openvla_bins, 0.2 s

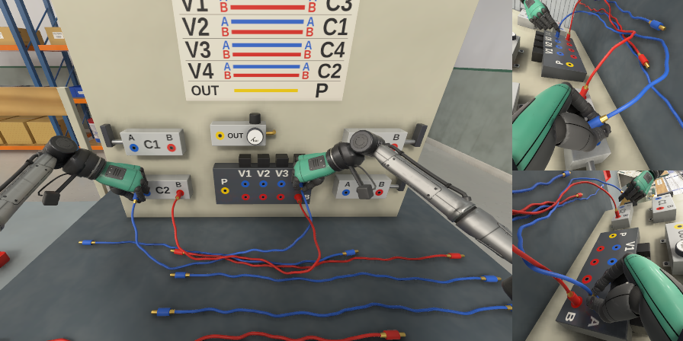R 133 50 627, -2 48 88, -100 0 -2, 0, tips 18 39 124, 17 56 126, 7 44 66, -9 40 58, -21 40 53. L -337 81 636, 2 55 84, -100 -2 3, 0, tips 22 -40 124, 17 -49 125, 7 -45 63, -10 -43 55, -22 -42 51. Base. Head 0 22. Camera 502, 0 -89 -46

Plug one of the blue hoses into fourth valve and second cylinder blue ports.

127 129 124 128 128 128 0 128 128 128 128 128 128 128 128 128 127 129 127 128 128 128 128 128 128 128 128 128 0 128 128 128 128 128 128 128 128 128 128 128 128 128 128 128 128 128 128 128 128
